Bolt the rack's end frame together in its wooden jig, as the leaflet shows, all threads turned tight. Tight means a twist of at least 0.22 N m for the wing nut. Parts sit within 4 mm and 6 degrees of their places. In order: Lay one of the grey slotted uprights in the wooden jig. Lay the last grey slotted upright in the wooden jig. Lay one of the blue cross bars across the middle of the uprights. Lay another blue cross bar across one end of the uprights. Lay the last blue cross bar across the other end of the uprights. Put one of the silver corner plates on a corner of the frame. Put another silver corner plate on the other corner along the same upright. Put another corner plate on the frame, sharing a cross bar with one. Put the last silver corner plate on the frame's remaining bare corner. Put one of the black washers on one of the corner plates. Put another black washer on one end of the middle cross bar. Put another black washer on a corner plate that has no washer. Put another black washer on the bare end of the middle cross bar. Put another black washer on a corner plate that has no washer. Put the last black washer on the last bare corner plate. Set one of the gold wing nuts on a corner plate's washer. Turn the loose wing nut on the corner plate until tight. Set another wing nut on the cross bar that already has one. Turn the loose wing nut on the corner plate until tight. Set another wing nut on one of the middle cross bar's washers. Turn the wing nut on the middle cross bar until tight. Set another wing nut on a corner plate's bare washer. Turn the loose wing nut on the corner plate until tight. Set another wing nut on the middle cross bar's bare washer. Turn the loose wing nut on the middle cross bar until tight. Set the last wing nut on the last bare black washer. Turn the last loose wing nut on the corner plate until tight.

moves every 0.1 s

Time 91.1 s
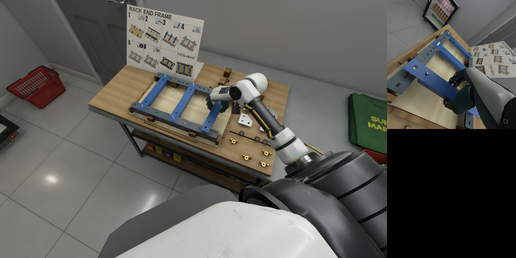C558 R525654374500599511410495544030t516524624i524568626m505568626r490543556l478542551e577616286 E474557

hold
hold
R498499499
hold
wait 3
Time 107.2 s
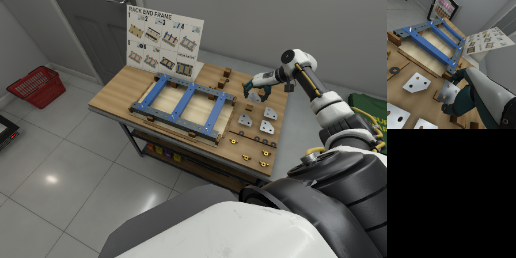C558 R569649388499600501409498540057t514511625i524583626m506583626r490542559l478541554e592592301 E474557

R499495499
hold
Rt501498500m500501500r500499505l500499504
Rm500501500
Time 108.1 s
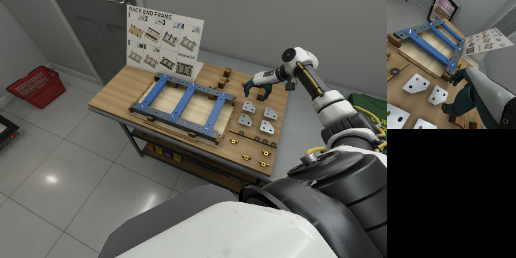C558 R569649388498600501409498540058t515510625i524583626m506583625r490541565l478540559e592592301 E474557

R496518499l501499501
R496519499500502500500r500499501
R497518499
R498516498
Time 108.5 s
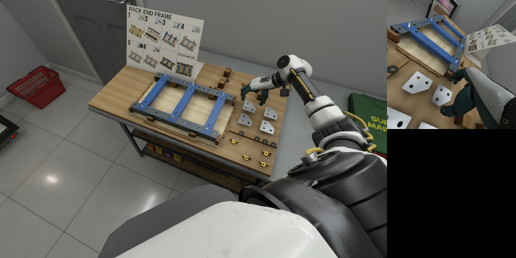C558 R567657388498600501409498542068t515505625i524588626m506588625r490540566l479539560e589597301 E474557

R500511498
hold
hold
hold
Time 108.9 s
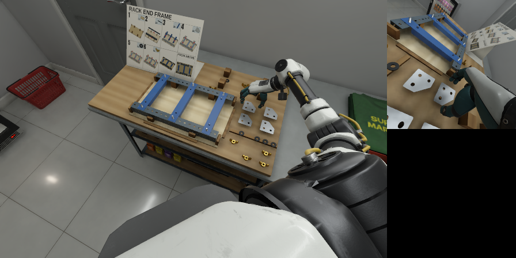C558 R568660387498600501409498542068t515505625i524588626m506588625r490540566l479539560e587598301 E474557

R499505499
R499513499
R498517499
R499514499
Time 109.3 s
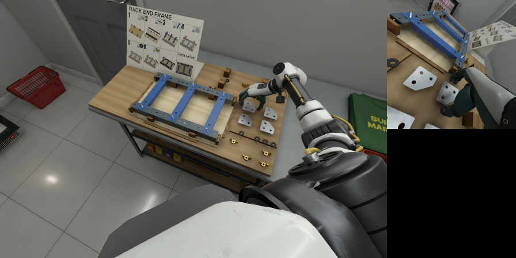C558 R568665387498600501409498542068t515505625i524588626m506588625r490540566l479539560e584600302 E474557

R499508499
hold
R499498499
hold
hold
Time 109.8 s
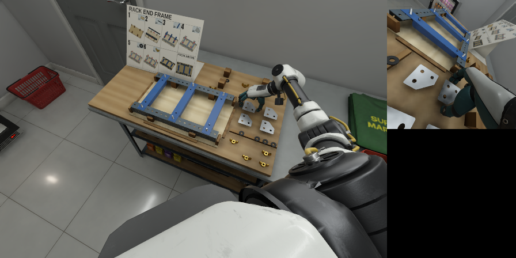C558 R568667388498600501409498542068t515505625i524588626m506588625r490540566l479539560e583601302 E474557

Rt500503500i500496500m500495500
hold
Rt500503500i500496500m500495500
Rt500503500i500496500m500496500
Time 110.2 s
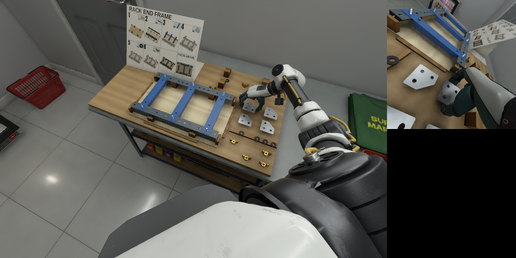C558 R568667388498600501409498542060t515508625i524584626m506583625r490540566l479539560e583601302 E474557

Rt500503500i500496500
Rt500503500
Rt500502500i500499500r500500499
Rt500505500i500498500m500498500r500500497l500500498
hold
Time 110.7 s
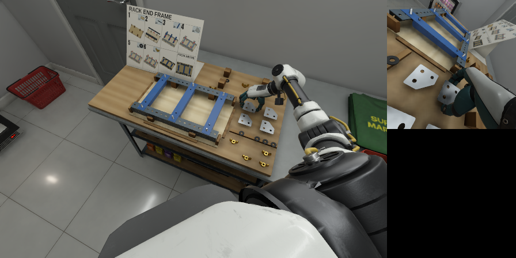C558 R568667388498600501409498542057t515509625i524582626m506582625r490540564l479539558e583601302 E474557

Ri500497500m500496500r500500497l501500497
Rt500505499m500496499r500500497
Rr500500497l500500498
Rt500506500r500501498l500501498
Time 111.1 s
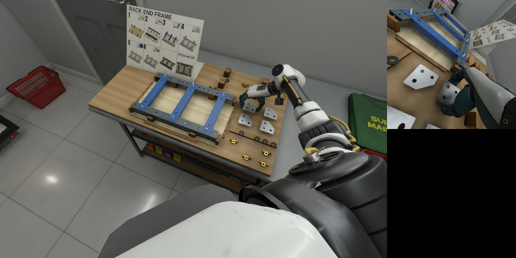C558 R568667387498600501409498542057t515509624i524581626m506581625r490540561l479539556e583601302 E474557

hold
R499495499
R499492499r499501499l500501499
R499487499
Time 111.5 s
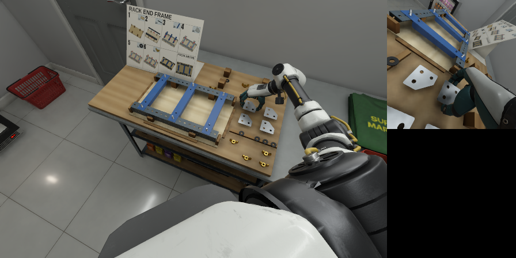C558 R568666388498600501409498542057t515509625i524581626m506581625r490541560l479541554e583600302 E474557

R499482498
R499472498
R500464498
R500462499
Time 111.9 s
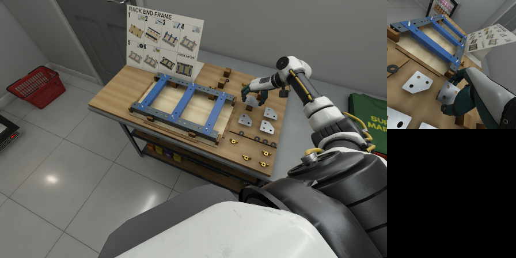C558 R568655387498600501409498542057t515509625i524581626m506581625r490541560l478541554e589597300 E474557

R499467499
R499479499
hold
hold
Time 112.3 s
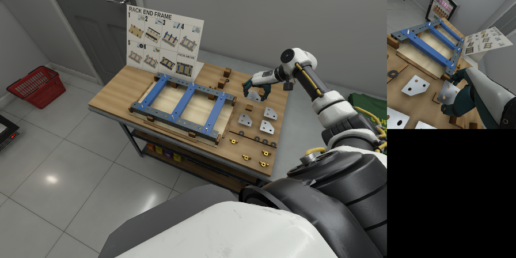C558 R568649388498600501409498542057t515509625i524581626m506581625r490541560l478541554e593592300 E474557

hold
hold
B500500501
B499502508
B497507521
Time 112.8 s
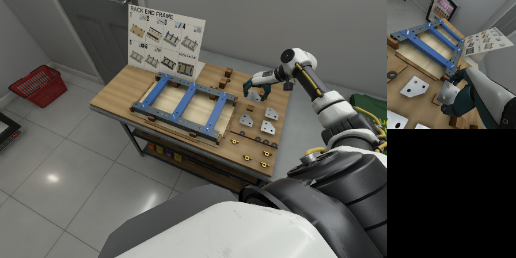C558 R567649387498600501409498542057t515509625i524581626m506581625r490541560l478541554e593592299 E474557

B495511537
B493515551
B492519562
B491521570
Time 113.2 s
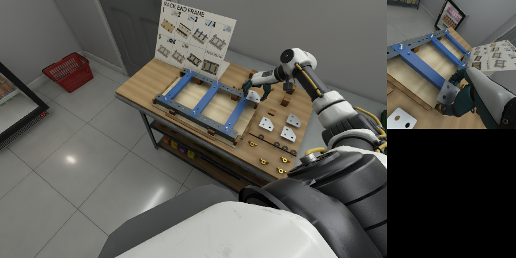C558 R567649387498600501409498542057t515509625i524581626m506581625r490541560l478541554e595592298 E474557

B490522575
B489522574
B490521571
B491518564
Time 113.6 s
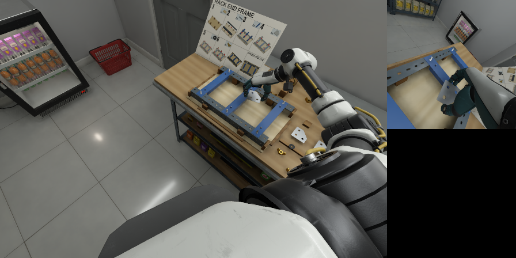C558 R568649388498600501409498542057t515509625i524581626m506581625r490541560l478541554e596592299 E474557

B493516555
B494512541
B497508525
hold
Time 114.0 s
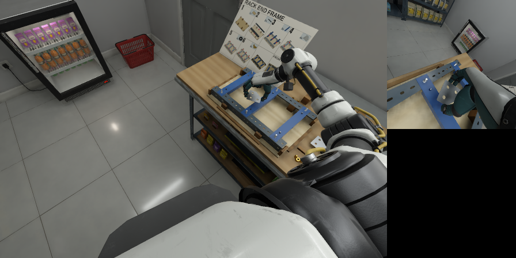C558 R568649388498600501409498542057t515509625i524581626m506581625r490541560l478541554e594592300 E474557

hold
hold
hold
hold
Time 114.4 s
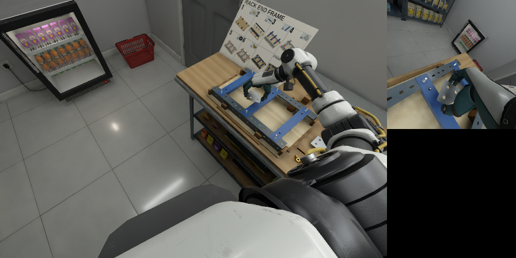C558 R567649387498600501409498542057t515509625i524581626m506581625r490541560l478541554e592592300 E474557

R490498502500503500500
R482498506500508500500
R468499513500514500500
R459498518500518500500
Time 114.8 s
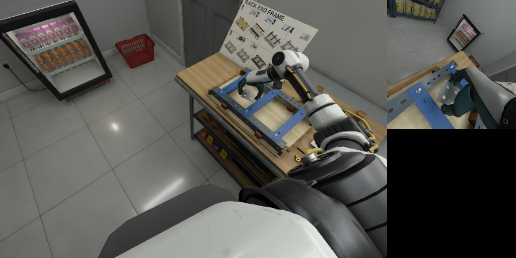C558 R559649391498600501416498554057t515509625i524581626m506581625r490541560l478541554e590596300 E474557

R451498522501521500500
R451498522501521500500
R454498520501520500500
R461499517500517500500
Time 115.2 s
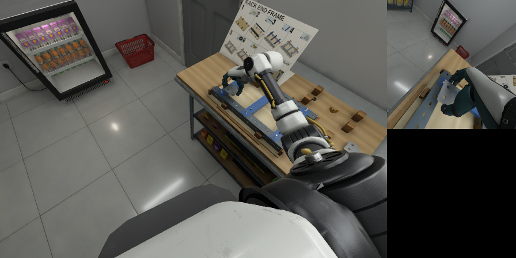C558 R542649400498600501433498574057t515509625i524581626m506581625r490541560l478541554e574607303 E474557

R475504510501511500500
R488509504501505500500
R498507500
R500502499
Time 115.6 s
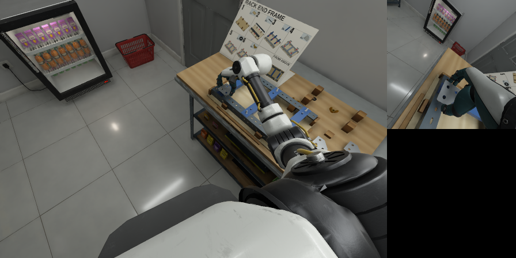C558 R537652402498600502439497579057t515509625i524581626m506581625r490541560l478541554e565611304 E474557

hold
hold
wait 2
R499500498500499499500
R499501498500498498500
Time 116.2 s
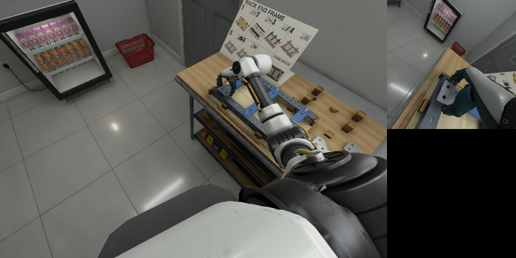C558 R537652402498600502439497579057t515509625i524581626m506581625r490541560l478541554e565611304 E474557

R499501499
R499500500
R499500500
R499500500t501506500r500501499
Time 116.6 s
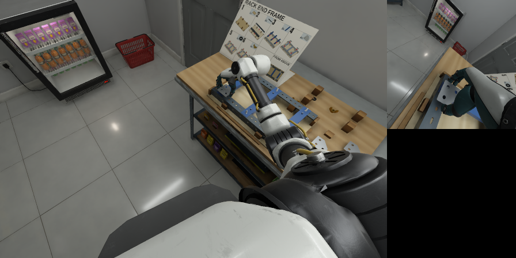C558 R537653402499600502437498578057t515509625i524581626m506581625r490541560l478541554e564611304 E474557

R500500499
hold
R500499498
hold
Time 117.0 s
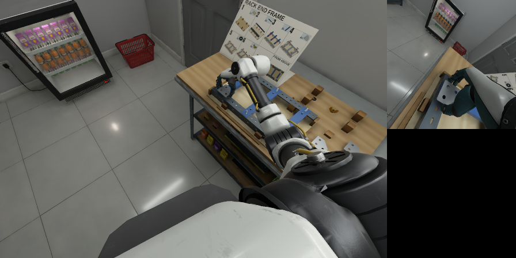C558 R537654402499600502437498578057t516509625i524581626m506581625r490542559l478541554e564611304 E474557

hold
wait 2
R500499499
R500501499
R500502499
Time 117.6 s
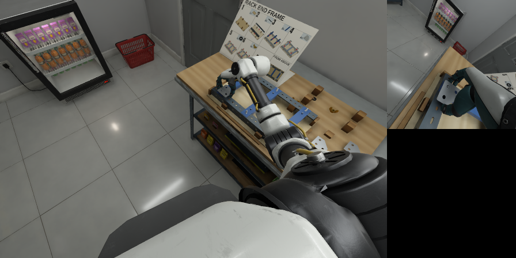C558 R537655402499600502437498578057t516509625i524581626m506581625r490542559l478541554e564611304 E474557

R499502499
hold
hold
hold
Rt500503500i500499500m500499500
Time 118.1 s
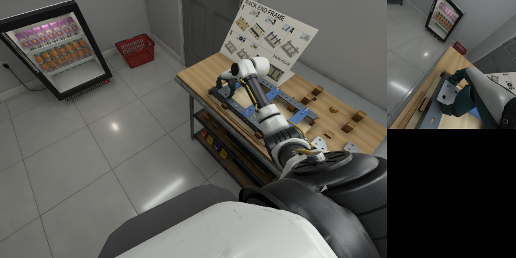C558 R537655402499600502437498578057t516509625i524581626m506581625r490542559l478541554e563612304 E474557

Rt501500500i500499500m500499500
Rt500498500i500502500m500502500
Rt500496500i500505500m500504500
Rt500496500i500505500m500505500
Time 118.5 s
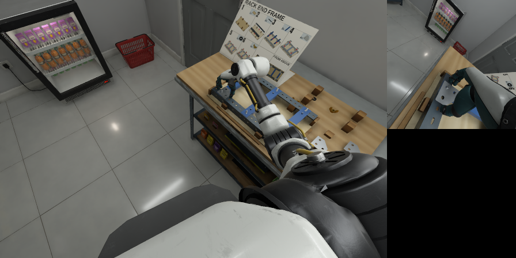C558 R537655402499600502437498578063t516506625i524585626m506584625r490542559l478541554e563612304 E474557

Rt500498500i500505500m500506500r500499501l500499501
Rt499500500m500504500r500498503
Rt499500500r500498503l500500502
Rr500498503l500500502
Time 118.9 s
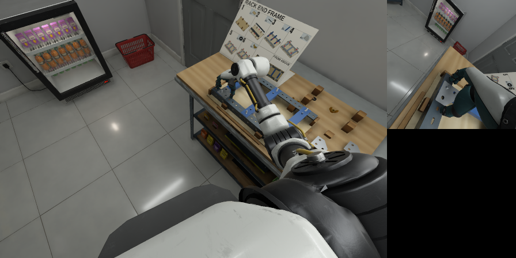C558 R537655402499600502437498578068t515505625i524588626m506589625r490539562l478540556e563612304 E474557

Rr500500502
Rr500500502l500500502
Rr500500502
Rr500500502l500500502
R500497498
R499489498r500501501l501499502
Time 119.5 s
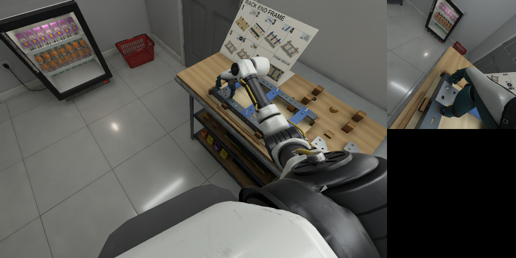C558 R537655402499600502437498578069t515505625i524588626m506589625r490539565l478540559e563612304 E474557

R500481498r500501501
R504479497500497500500
R512484493500493500500
R526492487500486500500
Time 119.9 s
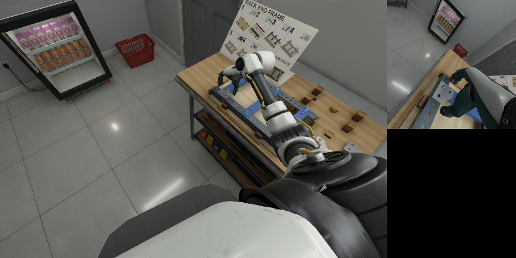C558 R539649401499600502434498575069t515505625i524588626m506589625r490540566l479539560e568609305 E474557

R538496482500480500500
R546498478499476500500
R545498478499475501500
R536497482500480501500
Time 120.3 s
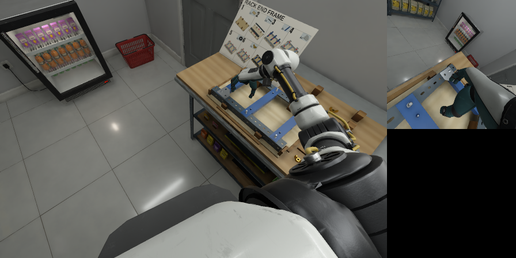C558 R555649394499600501415499553069t515505625i524588626m506589625r490540566l479539560e583600303 E474557

R524497488500486501500
R511498493500493500500
R504498497
hold
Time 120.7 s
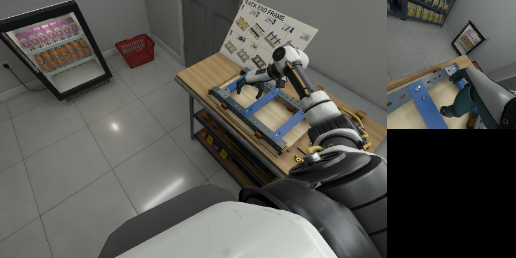C558 R562649391498600502409498541069t515505625i524588626m506589625r490540566l479539560e587596303 E474557

R500499499499500500500
hold
hold
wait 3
R498498499
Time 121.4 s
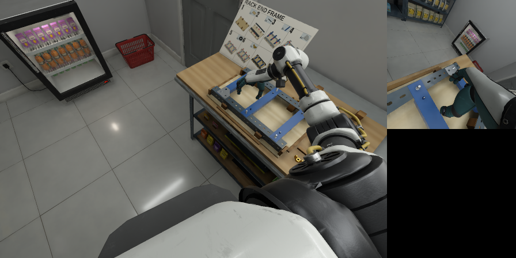C558 R562649391498600501409498541069t515505625i524588626m506589625r490540566l479539560e586596304 E474557

hold
hold
hold
B499499498
B496495490
